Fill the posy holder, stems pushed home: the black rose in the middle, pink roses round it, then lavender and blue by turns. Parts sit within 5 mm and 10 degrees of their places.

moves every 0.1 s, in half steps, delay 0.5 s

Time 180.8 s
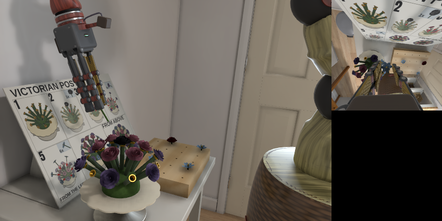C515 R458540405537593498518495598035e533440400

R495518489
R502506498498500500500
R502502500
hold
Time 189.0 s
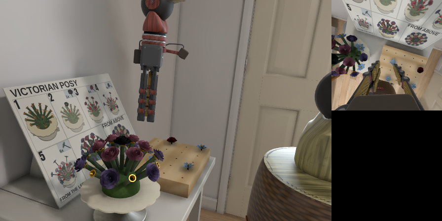C515 R494553429492600498505502600043e580421405

R502514502501500504500
hold
R502498500
hold
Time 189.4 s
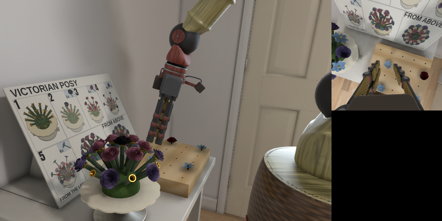C515 R499570434477597500503500600043e578423408

hold
hold
hold
R500498498
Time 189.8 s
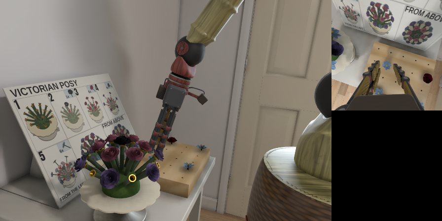C515 R500573434474597501503500600043e578424409

hold
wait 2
R500512502
R500528500
R500538500
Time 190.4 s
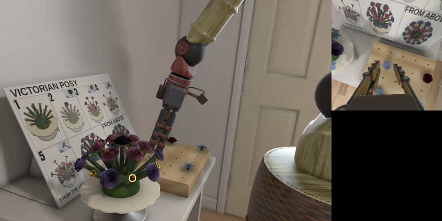C515 R499574434474597501503500600043e577424409

R502538500
R502526502
R502512502
hold
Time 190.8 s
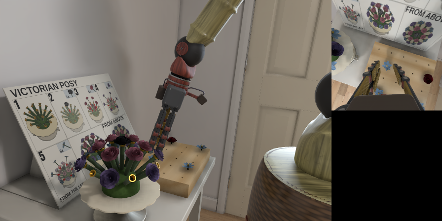C515 R499576434474597501503500600042e575425410

hold
hold
R502498500500500500490
hold
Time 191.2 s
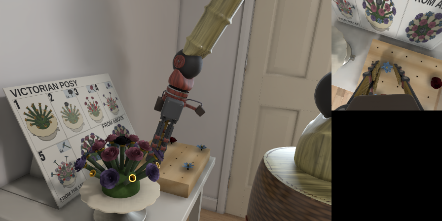C515 R499583434474597501503500600043e571428411

hold
hold
hold
hold
R502490498
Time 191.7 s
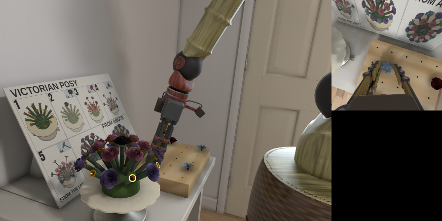C515 R499583434474597501503500600043e570429411

R502476498
R502448498
R502416498
R501398494503494497500
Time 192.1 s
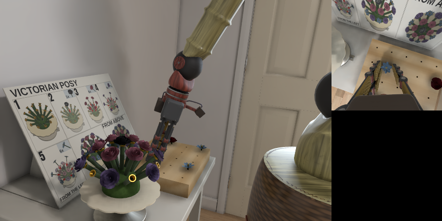C515 R499583434474597501503500600035e570429411

R493392489508486492500
R487394478513482485500
R480396465515478482500
R476402454517476482500
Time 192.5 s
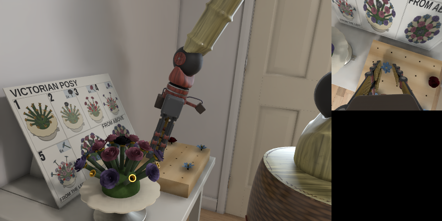C515 R499576434474597501503500600034e577424408

R471410443515476482500
R466420430514476480500
R462432422514474479500
R461444415512474479500
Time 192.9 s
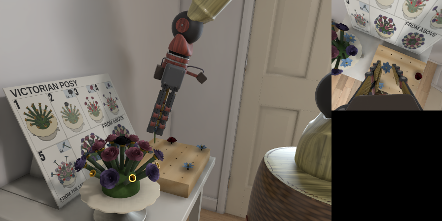C515 R497554430481598505492493599034e588418402

R459456409510474479500
R458468405509474477500
R456480401509474477500
R454492402509474477500
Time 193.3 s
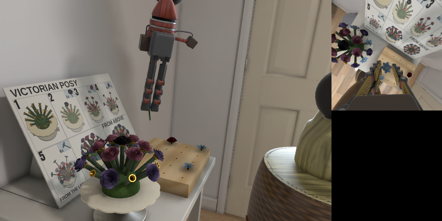C515 R490536418492599514473484595034e586416398

R456504401507474478500
R458516403507474476500
R458526405505476476500
R461542408505478478500
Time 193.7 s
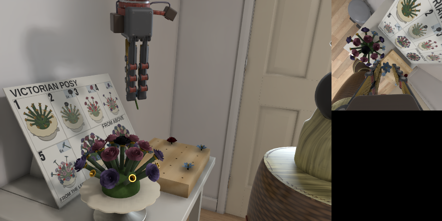C515 R481528398505597522453483587034e572419392

R463556416503478479500
R470566429503480479500
R478570447502482483500
R488562466501486487500
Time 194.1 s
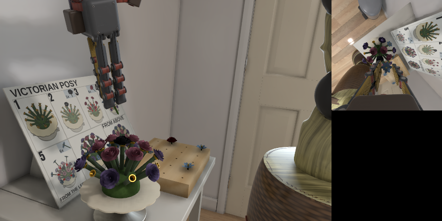C515 R471530377517594531435487575034e552428381

R496542482500492492500
R499522494499496496500
R500508500
R502500500
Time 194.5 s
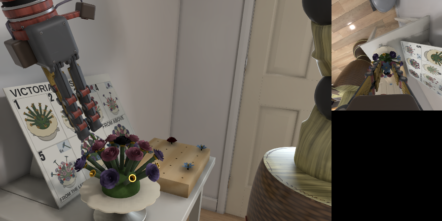C515 R463542361527589537423496564034e536442369

hold
hold
hold
hold
